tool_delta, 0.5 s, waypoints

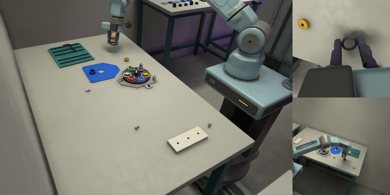R -128 483 1038, -11 96 -25, -92 -1 38, 29. Base. Camera 543, 4 62 78, 100 -6 0

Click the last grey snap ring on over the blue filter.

R615348513520501433490 B500500500
